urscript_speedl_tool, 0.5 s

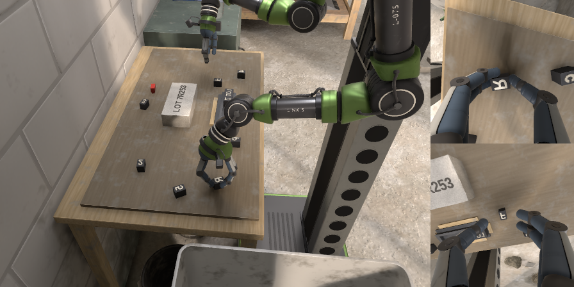R -26 659 1183, 0 100 0, 24 0 97, 48, tips 0 -33 145, 12 32 147, -12 32 147. L 5 762 646, 6 98 -19, -100 5 -5, 19, tips 0 19 145, 12 -12 144, -12 -24 147. Base. Camera 804, 0 69 73, 100 0 0

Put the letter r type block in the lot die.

speedl(in_tool([0.000, 0.000, 0.000, 0.00, 0.00, 0.00]), a=5) # right
rq_move(157) # right
set_thumb([0.000, 0.000, 0.000]) # right
set_index([0.000, 0.000, 0.000]) # right
set_middle([0.000, 0.000, 0.000]) # right
speedl(in_tool([-0.080, -0.016, -0.099, 0.02, 0.02, 0.24]), a=5) # left
rq_move(247) # left
set_thumb([0.000, -0.004, 0.000]) # left
set_index([0.000, 0.000, 0.000]) # left
set_middle([0.000, 0.000, 0.000]) # left
set_base([0.000, 0.000, 0.000])
